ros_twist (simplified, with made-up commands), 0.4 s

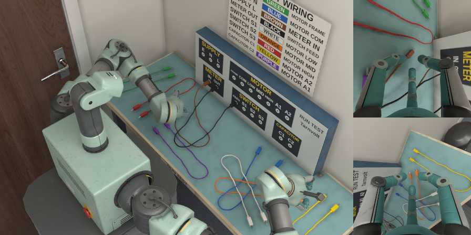R 486 -369 199, 64 -5 -77, -76 7 -64, 30, tips 0 -22 146, 20 11 147, -20 11 147. L 508 279 49, 59 49 -64, 49 41 77, 29, tips 0 23 146, 19 -11 147, -20 -11 146. Base. Camera -261 -752 1411, 40 54 -75, 78 -62 -3

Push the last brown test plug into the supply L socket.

right_twist: {linear: {x: 0.000, y: 0.001, z: 0.000}, angular: {x: 0.00, y: 0.00, z: 0.00}}
right_gripper: {position: 0.030}
right_thumb: {thumb_x: 0.000, thumb_y: 0.000, thumb_z: 0.000}
right_index: {index_x: 0.000, index_y: 0.000, index_z: 0.000}
right_middle: {middle_x: 0.000, middle_y: 0.000, middle_z: 0.000}
left_twist: {linear: {x: 0.038, y: 0.038, z: -0.064}, angular: {x: 0.00, y: 0.00, z: 0.00}}
left_gripper: {position: 0.029}
left_thumb: {thumb_x: 0.000, thumb_y: 0.000, thumb_z: 0.000}
left_index: {index_x: 0.000, index_y: 0.000, index_z: 0.000}
left_middle: {middle_x: 0.000, middle_y: 0.000, middle_z: 0.000}
cmd_vel: {linear: {x: 0.000, y: 0.000}, angular: {z: 0.000}}
